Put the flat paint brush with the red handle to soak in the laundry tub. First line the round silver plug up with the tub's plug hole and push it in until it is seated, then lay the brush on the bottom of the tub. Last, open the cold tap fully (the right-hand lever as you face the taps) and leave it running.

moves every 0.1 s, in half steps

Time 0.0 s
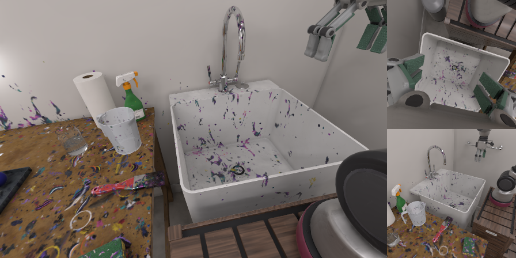C537 R573526343501600501401501483112

R499498498500500500460
R500504513502496501460
R503514539506490502460
R504526568509484505500
R506534590513480506460
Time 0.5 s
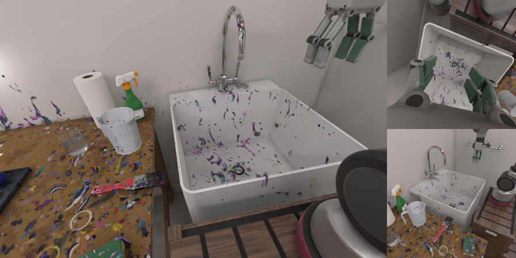C537 R574530354498600504403499475071

R506538602517478507484
R506540604517478507500
R503540606517478507500
R501540607515480507500
R499540606515482507500
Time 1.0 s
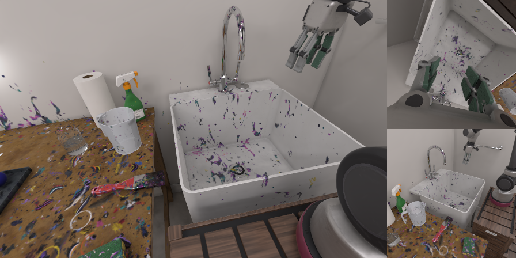C537 R575541381490598515410497457060

R495540605513482504500
R491540606511484504500
R486540607511488504500
R482540605510490503500
R481540603508490502500
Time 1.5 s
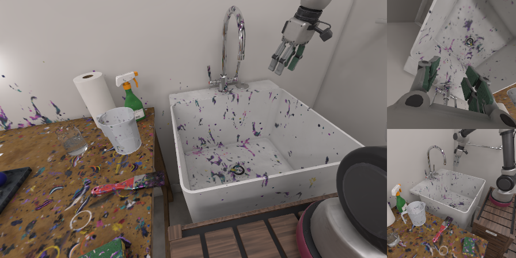C537 R572553409485597520416499446060

R479542604507490504500
R477542604507492504500
R477540604508492502500
R477540604508492502500
R479540602508492502500
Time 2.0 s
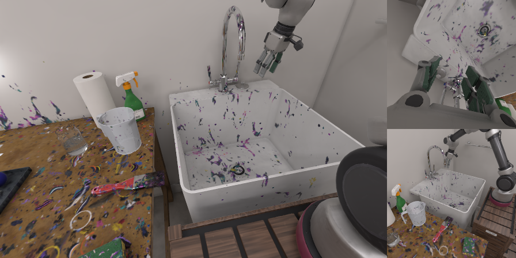C537 R568564436481595523420499439060

R480538599508492502500
R483532583507494504500
R486522560505496504500
R491510537506498502500
R495502517
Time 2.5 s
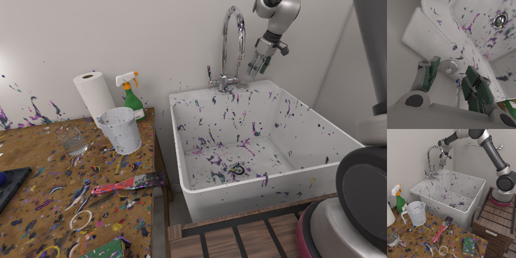C537 R565571453478594526423500436060

hold
R498496499
hold
hold
hold
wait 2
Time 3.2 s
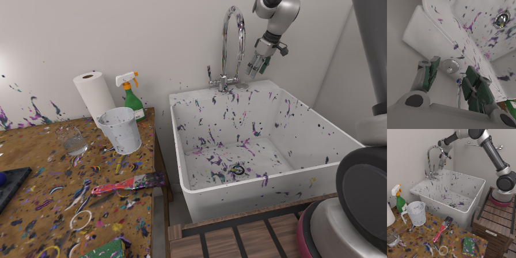C537 R564571453478594527423500436060

R499494496
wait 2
R499496498
hold
R498498499500498500472
R489516507
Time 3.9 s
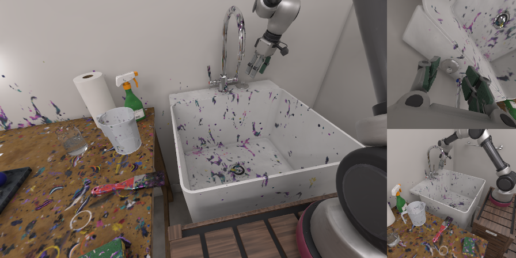C537 R564571453478594526424500435060

R480538517
R474552523
R474554523
R478544518
R483530514
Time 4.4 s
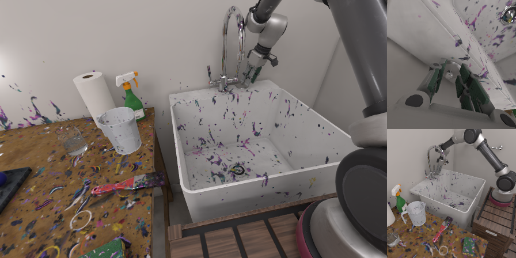C537 R559584459478594526424500435032

R489520509
R491518508
R494510505
hold
hold
R499496498500500500468
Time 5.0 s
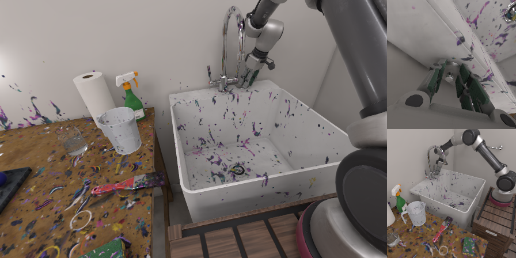C537 R557588460478594526424500435032

hold
hold
hold
hold
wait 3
R504480487500502500500
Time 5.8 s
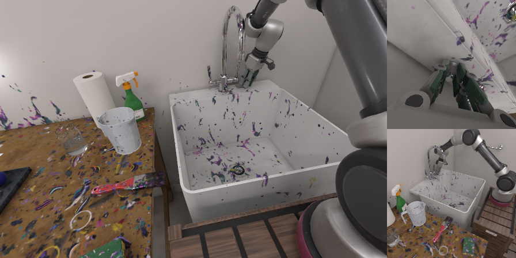C537 R557588460478594526424500435019

R511466472500506500500
R525462445501514498500
R539476422500522500500
R546484403500528500500
R545492394498532499500
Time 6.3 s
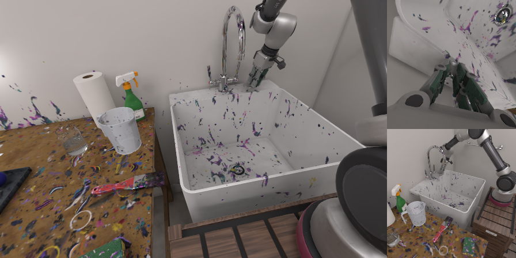C537 R564582445481594530415500447019

R533506391499532498500
R524520388499532498500
R515532390498534499500
R508538392498534499500
R499548395498530499500
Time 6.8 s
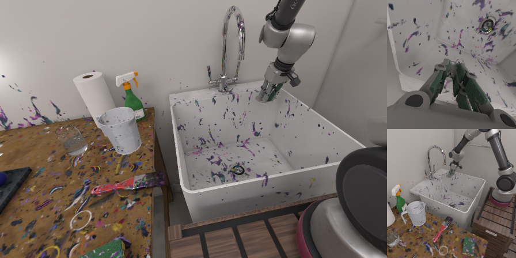C537 R570588418491594534403500474019

R494556398498526499500
R484566409498520499500
R473576423500512500500
R461586442501502498500
R455590457501496498500
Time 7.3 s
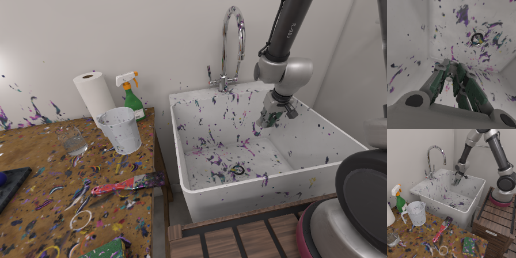C537 R564607397496594534401500489019

R446592471500488500500
R441592482499484502500
R440594486499482502500
R441594488500482500500
R443592489500482500500
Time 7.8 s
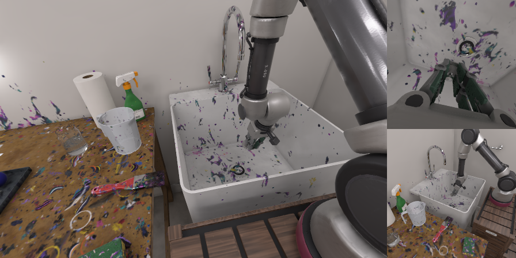C537 R550632392492594533403500476019

R447586490500484500500
R457568491502486501500
R471546493502490501500
R485522495
R494508500
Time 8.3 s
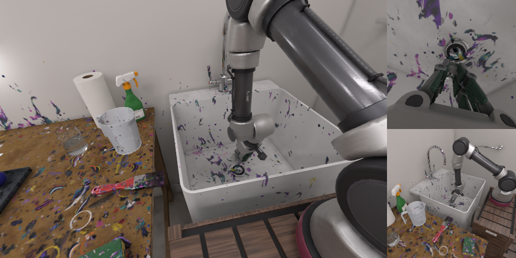C537 R540648390489594533406500467019

hold
hold
hold
R501496498
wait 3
R504520489500498500500
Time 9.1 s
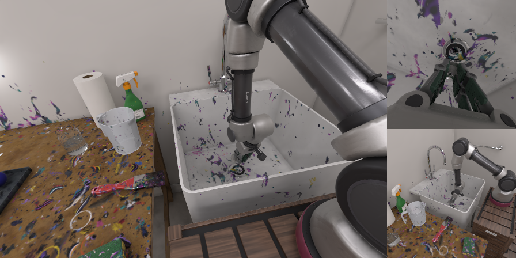C537 R540649390489594533406500467019

R505544476
R506554475
R505550478
R502544486
R502538494
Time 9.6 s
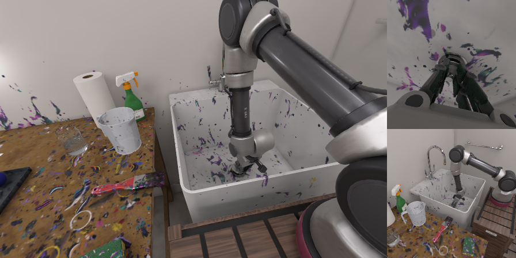C537 R541663386488594532406500466019

R501530498
R501526498
R501524498
R501530498
R501530498
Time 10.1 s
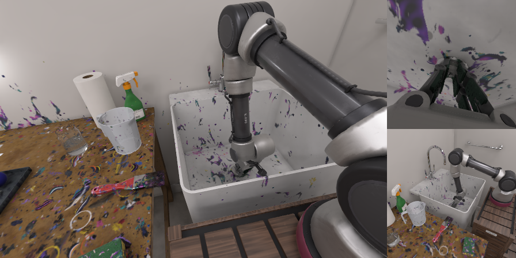C537 R541666386487593535406500466019

R499528498
R499516498
R499504498494500498523
R499500498
hold
hold
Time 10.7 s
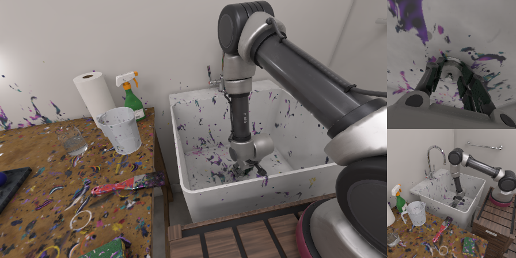C537 R541666386488594533406500466042

hold
hold
hold
hold
R501468498496500499500
R501438496491500495536
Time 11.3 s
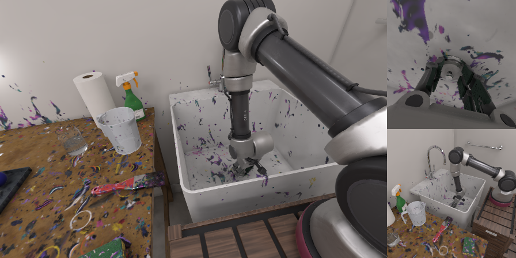C537 R541663385489594531406500466042

R494412494487498494500
R481404492485496493500
R466396489481494492500
R455396488480490492500
R457414489481490492500
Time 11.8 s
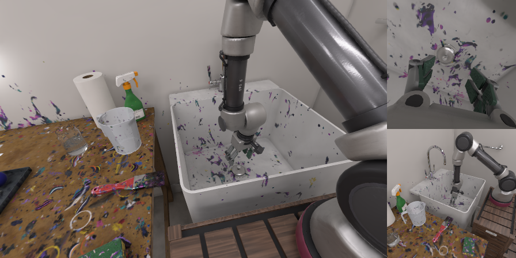C537 R534638383494598516408501461078

R473454492
hold
hold
R498496499500500500500
hold
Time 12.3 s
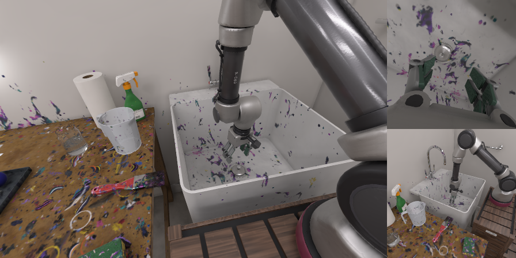C537 R532635383494599513409500459078

hold
R485468495494496498500
R469438493487492496500
R454412486485488493500
R447404482488484492500
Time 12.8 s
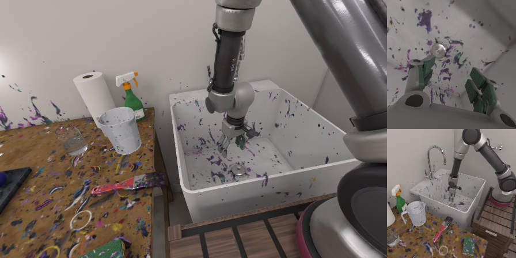C537 R525622381497600505411500454078

R440400477490478493500
R435402474491474495500
R432404471494470498500
R430406470496468499500
R428408468498466501500
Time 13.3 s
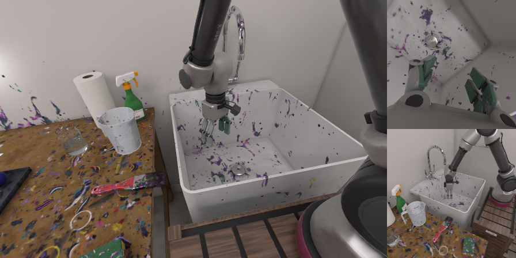C537 R508598374501600500425501433078

R427412465499464502500
R423420458499462502500
R418430452498460501500
R414446447498458501500
R414462440498458501500
